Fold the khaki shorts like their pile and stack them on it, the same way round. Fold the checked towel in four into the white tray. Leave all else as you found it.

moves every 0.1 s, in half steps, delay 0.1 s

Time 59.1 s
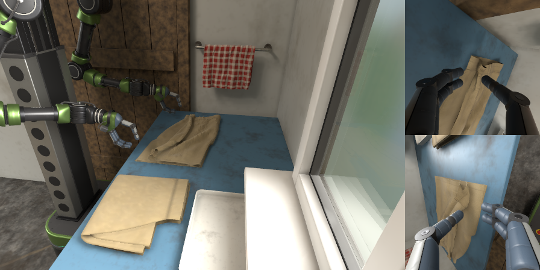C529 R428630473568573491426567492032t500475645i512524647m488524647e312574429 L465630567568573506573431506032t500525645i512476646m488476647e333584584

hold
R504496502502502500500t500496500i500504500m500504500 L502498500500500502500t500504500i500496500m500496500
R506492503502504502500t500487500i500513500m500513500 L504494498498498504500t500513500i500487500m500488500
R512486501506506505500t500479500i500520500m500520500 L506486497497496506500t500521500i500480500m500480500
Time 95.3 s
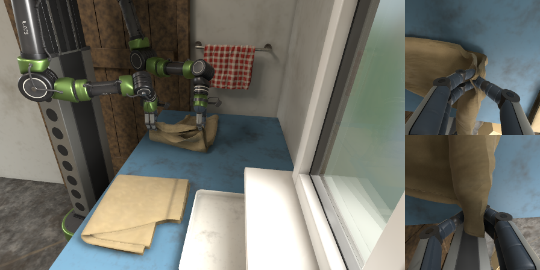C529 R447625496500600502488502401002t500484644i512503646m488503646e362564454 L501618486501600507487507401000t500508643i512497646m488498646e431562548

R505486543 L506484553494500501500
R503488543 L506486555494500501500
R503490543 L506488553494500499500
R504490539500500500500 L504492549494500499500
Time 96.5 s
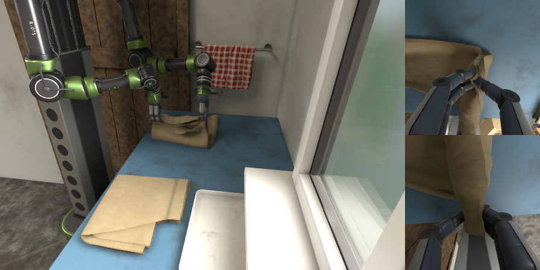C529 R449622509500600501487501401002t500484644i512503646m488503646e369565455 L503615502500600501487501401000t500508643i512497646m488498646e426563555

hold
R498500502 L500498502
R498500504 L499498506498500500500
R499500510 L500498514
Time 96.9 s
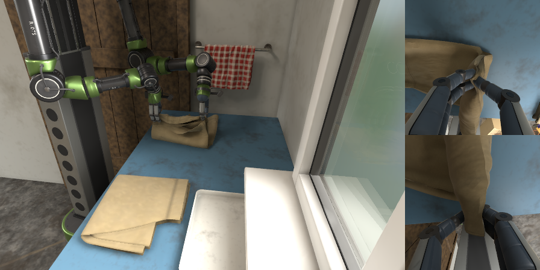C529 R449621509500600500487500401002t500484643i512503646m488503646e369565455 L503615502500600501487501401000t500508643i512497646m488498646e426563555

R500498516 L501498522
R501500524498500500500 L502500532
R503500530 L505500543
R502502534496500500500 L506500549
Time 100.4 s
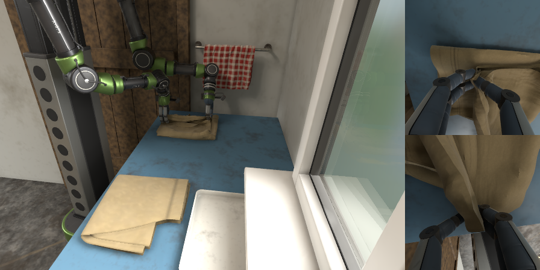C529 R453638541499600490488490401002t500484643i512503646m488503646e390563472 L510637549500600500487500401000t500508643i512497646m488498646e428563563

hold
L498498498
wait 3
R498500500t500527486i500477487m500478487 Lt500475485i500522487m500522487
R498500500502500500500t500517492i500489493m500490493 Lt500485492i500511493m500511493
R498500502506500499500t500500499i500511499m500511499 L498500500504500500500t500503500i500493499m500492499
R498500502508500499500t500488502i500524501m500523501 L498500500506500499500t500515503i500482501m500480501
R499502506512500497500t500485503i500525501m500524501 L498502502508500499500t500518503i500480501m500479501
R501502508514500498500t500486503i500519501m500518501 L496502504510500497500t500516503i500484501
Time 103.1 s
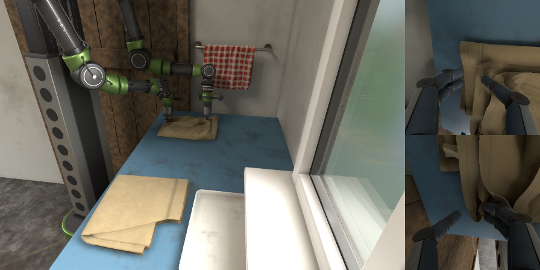C529 R457641564503597524488524404041t500471646i512528646m488528647e395561477 L509637561504595530488530405031t500524645i512477646m488477646e424564562

R502486516506500499500 L493482507504500498500
R502476514504500498500 L493478505504500500500
R501466512 L493474505
R501460508502500498500 L496470504504500500500t500499500
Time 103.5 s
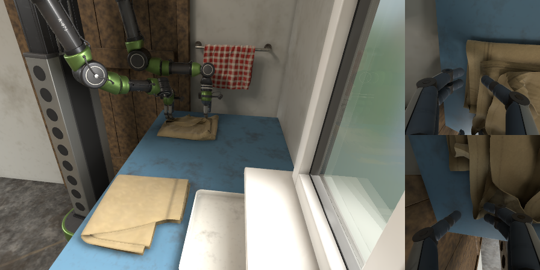C529 R458639567503596528488528405041t500471646i512528646m488528647e396561478 L508635563505594533488533406031t500525645i512477646m488477646e422564562

R500460504 L496470502
R500462502502500500500 L496472502
R500470502 L496478500
R500480500502500500500
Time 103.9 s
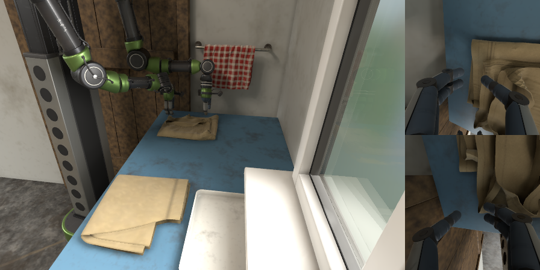C529 R458633568504596528488529405041t500471646i512528646m488528647e395561477 L508631563504594534488535407030t500524645i512477646m488477646e421564562

R498490500 L498492500
hold
hold
hold
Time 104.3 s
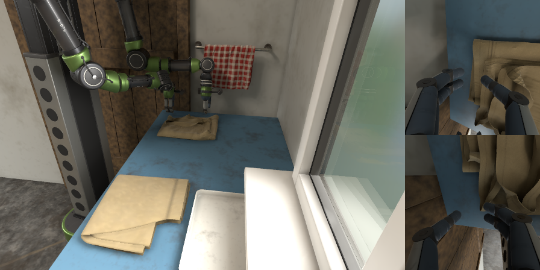C529 R459631568504596529488530405041t500471646i512528646m488528647e394561477 L508629563504594534488535407030t500524645i512477646m488477646e421564562

R497492494t500496500i500504500m500504500 L497492494t500505500i500496500m500496500
R498486486t500490500i500510500m500510500 L498486486t500513500i500487500m500487500
R497474471498500500500 L495474471496500500500t500515500i500486500m500486500
R495464459496500500500 L495464457494500499500
R494456447 L493458443490500501500t500505500
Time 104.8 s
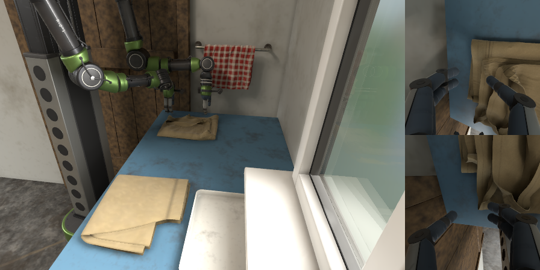C529 R458628566504596529488529405057t500462646i512536646m488536647e393562476 L507627561504594534488534407054t500536645i512465647m488465646e421564562

R495456437494500501500 L494460433490500501500
R496464431 L492470427490500503500
R496476427494500501500 L493480423490500501500
R497486423494500501500 L491488418492500501500
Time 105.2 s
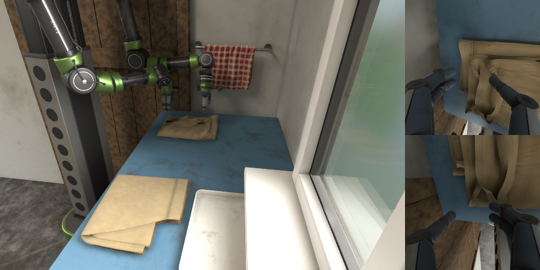C529 R458622556503596526488527404060t500461646i512538646m488538647e389563470 L507622551504596529488529405060t500539645i512462646m488462646e421564561

R499492419494500501500 L492494414492500501500
R500494415494500501500 L490496412492500501500
R504496414494500501500 L490496412492500501500
R504498414494500499500 L490496412492500501500
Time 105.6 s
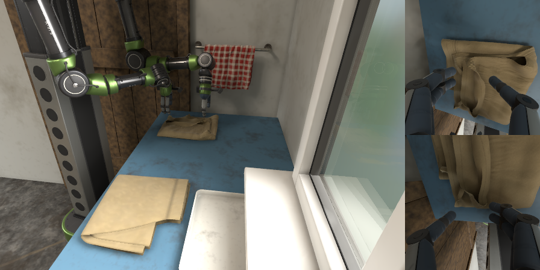C529 R458621543503597523487524404060t500461646i512538646m488538647e384564465 L506621537503597524487525404060t500539645i512462646m488462646e422564560

R504498416494500499500 L490498414492500501500
R499498419494500501500 L492498416492500501500
R499500423494500501500 L491500422492500501500
R498512431494500501500 L490510428
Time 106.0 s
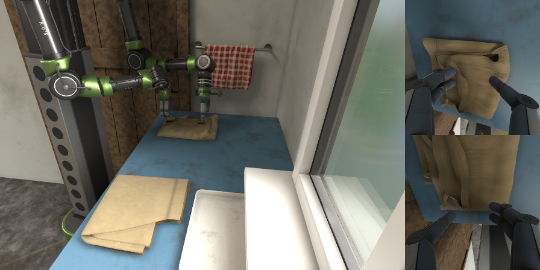C529 R459621530502598521487521403060t500461646i512538646m488538647e380565461 L505620523502598521487521403060t500539645i512462646m488462646e424564558

R497526437 L489524434494500499500
R496542445496500500500 L491542443
R496552451496500500500 L494550451496500500500
R496546465 L494546463
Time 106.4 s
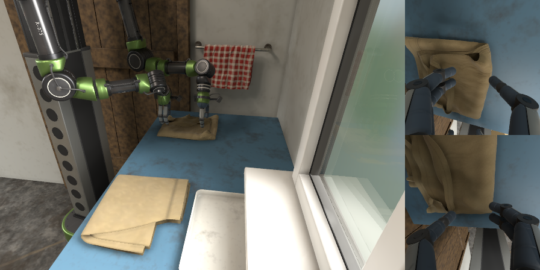C529 R459625520502598518487518403060t500461646i512538646m488538647e377565459 L503625513502598518487518402060t500539645i512462646m488462646e425564556

R497536475 L497536475
R497520488498500500500 L497520488498500500500
hold
L498502500
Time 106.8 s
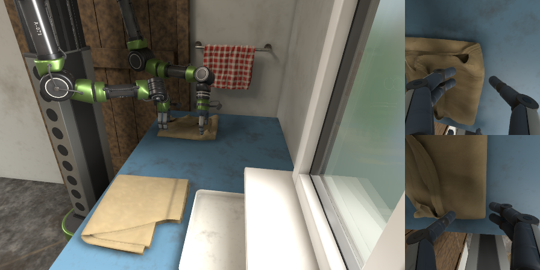C529 R459631516502598517487517402060t500461646i512538646m488538647e376565458 L503630509502598517487517402060t500539645i512462646m488462646e427563554

hold
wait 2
R498504500 L498502500
R498510500 L498508500
R496518502 L496516500
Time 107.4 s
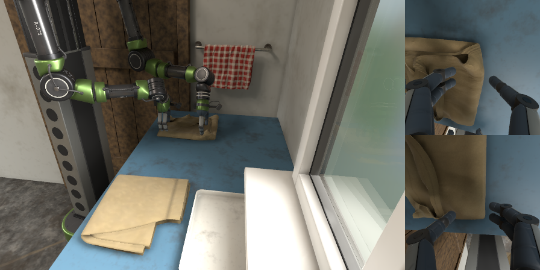C529 R459631516502599517487517402060t500461646i512538646m488538647e376565458 L503631509502599517487517402060t500539645i512462646m488462646e427563554

R496524502 L496524502
R496528502 L494528501
R496530500 L496530502498500500500
R498530500498500500500 L496530500
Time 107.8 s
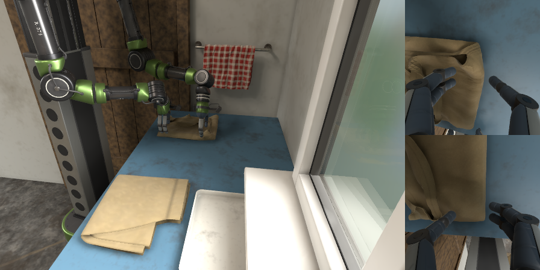C529 R458634516502599517487517402060t500461646i512538646m488538647e376565458 L503634509502599517487517402060t500539645i512462646m488462646e427563554

R496530500 L496528500
R498530500 L494530499
R496528500 L494528501
R496524500 L496526502
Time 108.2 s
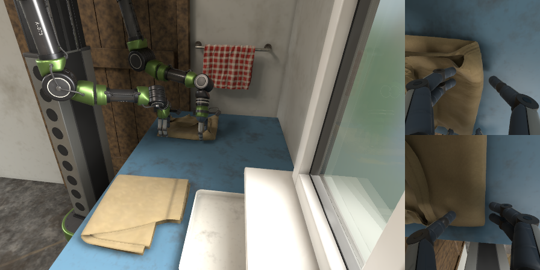C529 R458639516502599516487516402060t500461646i512538646m488538647e377565459 L502639509502599516487516402060t500539645i512462646m488462646e427563554

R496518502 L498518502
R498512502 L498512500
L498504500
hold
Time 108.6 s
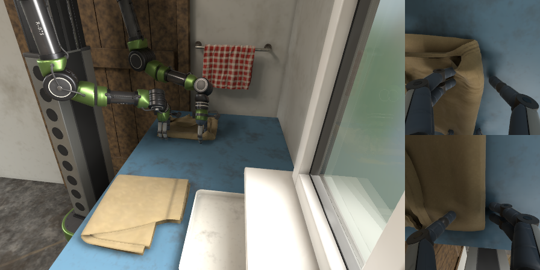C529 R458643516502599516487516402060t500461646i512538646m488538646e378565459 L502643509502599516487516402060t500539645i512462646m488462646e428563554

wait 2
R498502500 Lt500501500
Rt500505500i500495500m500495500 L498500502t500495500i500505500m500505500
R500504504500500500500 L500502504
R499504506t500505500 L499502506i500505500m500505500
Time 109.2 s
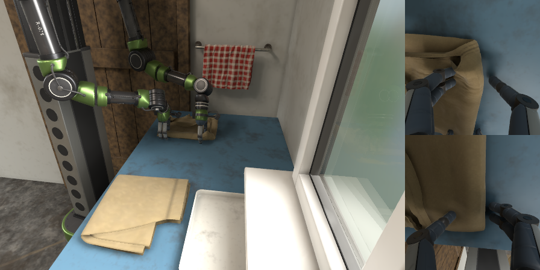C529 R458643516502599516487516402059t500462646i512537646m488537646e378565459 L502643509502599516487516402058t500538645i512463646m488463646e428563554

R499504508502500500500t500505499i500495500m500495500 L499502508502500500500t500495500i500505500m500505500
R499502510t500505500 L499502510t500495500i500505500m500505500
R499502510504500498500t500505500i500496500m500495500 L499502510504500498500t500495500i500505500m500505500
R499502510506500499500t500505500i500496500m500496500 L501502508506500499500t500495500i500505500m500505500
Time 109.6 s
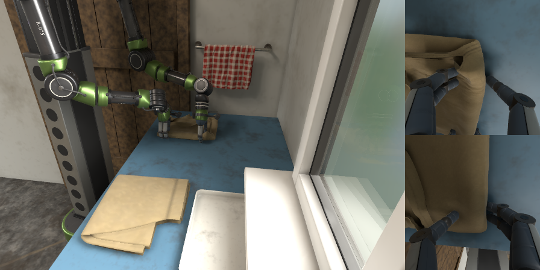C529 R458643517502599516487516402048t500468645i512532646m488532646e379565459 L502643510502599516487516402047t500532645i512468647m488468647e428563554

R497502508508500499500t500505500i500496500m500496500 L499500508508500499500t500495500i500505500m500505500
R497502508508500499500t500505500i500496500m500496500 L499502508508500499500t500495500i500505500m500505500
R499502508508500499500t500505500i500496500m500496500 L499502508508500499500t500495500i500505500m500505500
R499502508508500499500t500505500i500496501m500496501 L501502508508500499500t500495500i500505500m500505500
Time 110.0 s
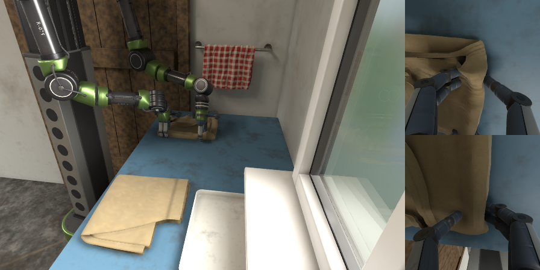C529 R458643518503598519487519403038t500473645i512528646m488528646e379565459 L502643511502598519487520403036t500527645i512473647m488473647e428563554

R499502508510500499500t500505500i500496501m500496501 L501500510510500499500t500496500i500505500m500505500
R499502508510500499500t500505500i500496500m500496500 L501502510512500497500t500496500i500505500m500505500
R499504510512500499500t500505500i500495500m500495500 L499502510512500497500t500496500i500505500m500505500
R499504510514500498500t500505500i500495500m500495500 L499502508514500498500t500496500i500505500m500505500
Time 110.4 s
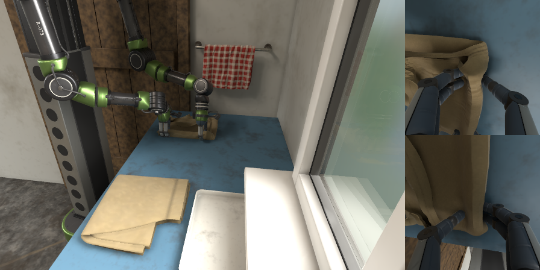C529 R459643520503597524487524404029t500478646i512524647m488524647e379565459 L502643512503597524488524404027t500522645i512478647m488478647e428563553

R497504510516500498500t500505500m500495500 L499502508516500498500t500496500i500506500m500505500
R497504508518500498500t500506500i500496500m500495500 L499502508518500498500t500496501i500506500m500506500
R497504508520498498500t500506499i500496500m500495500 L499502508521500496500t500496501i500506500m500506500
R497504506518500498500t500506499i500496500m500495500 L499502508519500496500t500496500i500506499m500506499
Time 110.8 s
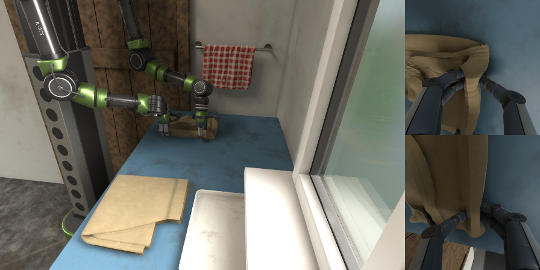C529 R459643521504595531488531406019t500483646i512520646m488519646e378565459 L502643514504595532488532406018t500518645i512484647m488483647e429563552

Rt500506499i500496500m500495500 L499504506514500498500t500495500i500507499m500507499
R498502504506500499500t500505500i500496501m500495500 Lt500494500
Rt500505500m500495500 Lt500499500i500506500m500506500
Rt500501500i500495500m500494500 Li500507499m500507499
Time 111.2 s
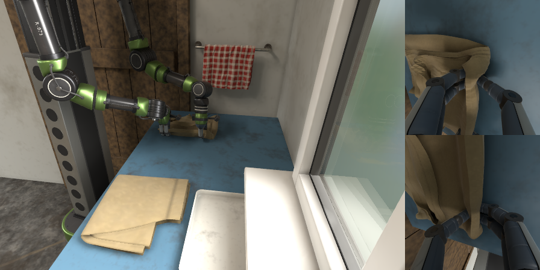C529 R459643522505592538488539409011t500488646i512516646m488515647e378565459 L502643514505592540488540409010t500514646i512488647m488487647e430562551

Rt500501499i500494500m500494500 Lt500501499i500508499
Rm500493499 Li500508499m500504499
Ri500494500m500492499 Lt500493498i500508497m500508497
Ri500493499m500492499 Lt500480491i500516491m500517492
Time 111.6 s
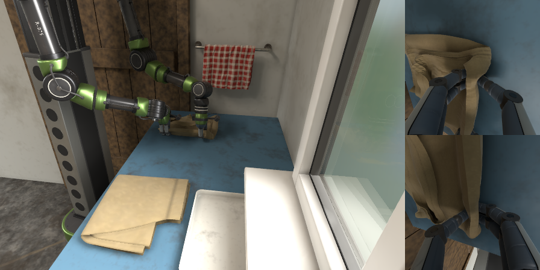C529 R459643522505592539488539409010t500486647i512513647m488512648e378565459 L503643515505591540489540409009t500516645i512490648m488489648e430562551

Ri500493499m500492499 Lt500470484i500524486m500525487
Ri500492499m500496499 Lt500469481i500525485m500526485
Ri500492499m500497498 Lt500471483m500526486
Ri500496499m500495498
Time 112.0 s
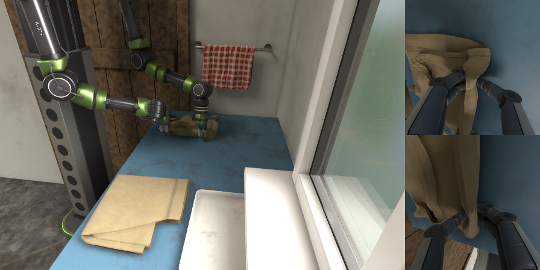C529 R459643522505592539488539409008t500485647i512510648m488510649e378565459 L502643515505591540488541409004t500511644i512491647m488490647e430562551

Rt500513495i500490495m500487495 Lt500473484
Rt500525488i500482490m500478490
Rt500534479i500474485m500471484
hold
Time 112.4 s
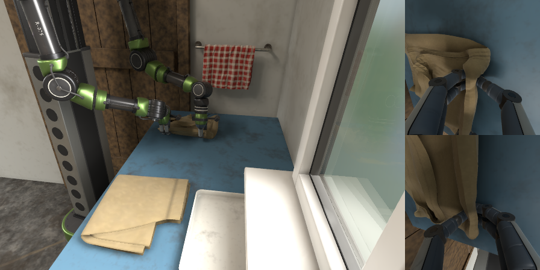C529 R459643522505592539488539409004t500486646i512507647m488507647e378565459 L502643515505591541488541409003t500511643i512491647m488491647e430562551

hold
R498504500
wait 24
R498500502 L500498500498500500500
R498494502498500500500 L500492502
R497482506496500500500 L501480506494500499500
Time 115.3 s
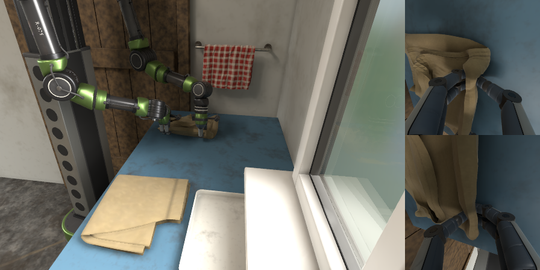C529 R459643522505592539488539409003t500487645i512507646m488506647e378565459 L502643515505591540488541409003t500511643i512491647m488491647e430562551

R499470510492500501500 L501466510492500499500
R498454514490500501500 L501452512490500499500
R500442516488500501500 L500442516490500499500
R498436516488500499500 L500436516488500499500
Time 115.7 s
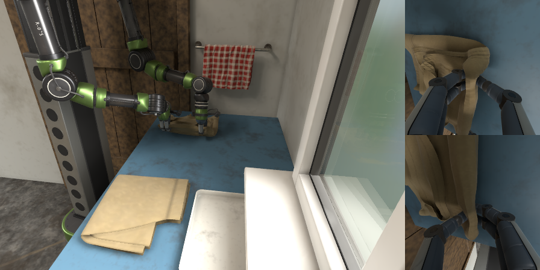C529 R459638523505593535488535407003t500487645i512507646m488506647e377565459 L503638516505593536489537408003t500511643i512491647m488491647e428563553

R500434514488500499500 L502434514488502499500
R499434512488502499500 L500434514488502499500
R499434512486502498500 L501434512488502499500
R499434510484502498500 L499434512484500498500
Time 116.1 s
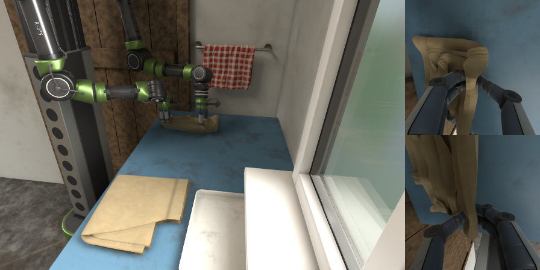C529 R459628525506596529488529405003t500487645i512507646m488506647e376565458 L503628519506595530488531406003t500511643i512491647m488491646e424564555

R499432510482500498500 L499434510482500496500
R499432508482500496500 L499432508482500496500
R499432508482500496500 L499432508483502494500
R497432506482502496500 L499432508483502494500
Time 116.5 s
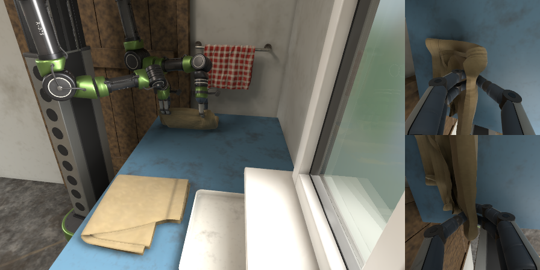C529 R459618527507598519488520403002t500487645i512507646m488506647e376565459 L503617520508597521488522403003t500511644i512491647m488491646e421564558

R498432504480502496500 L499432506481502494500
R498434502482502496500 L498432504483502494500
R496434500482500496500 L498434500485502492500
R496434496484500496500 L496436496485502492500
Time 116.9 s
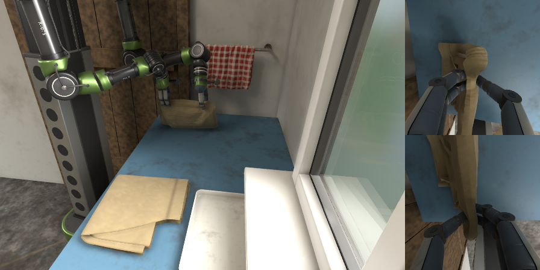C529 R459607527509599509487511401002t500487645i512507647m488506647e378565460 L503607521512599511488513402003t500511644i512491647m488492646e419565559

R495434491484500496500 L497436492487500490500
R496434485484500496500 L495436487487500490500
R494438483485502494500 L494436483487500490500
R494442481485502494500 L494442481487502490500
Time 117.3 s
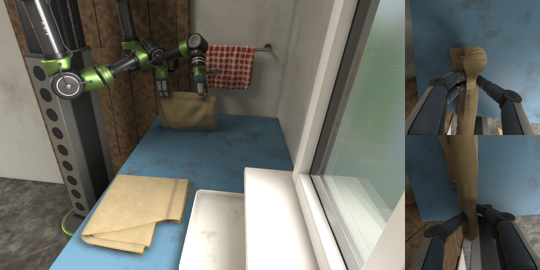C529 R459597525512599501488502401002t500487645i512507647m488506647e380565462 L503597519517599504488506401003t500511644i512491647m488492646e417565560

R494450483486500496500 L494450481489502491500
R496462485490500497500 L496462485
R495474489 L497472490494500495500
R497484494
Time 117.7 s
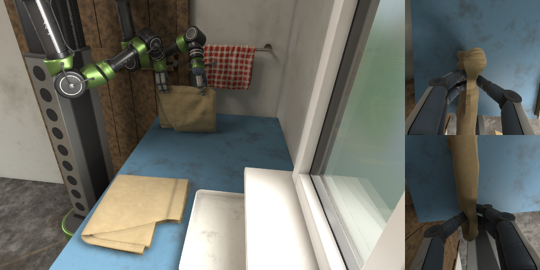C529 R459589523514599494487496401002t500487645i512507647m488506647e382565463 L503589517521598498487501401003t500511644i512491647m488492646e416565560

R496492496498500500500 L498492496
Rt500531481
hold
hold
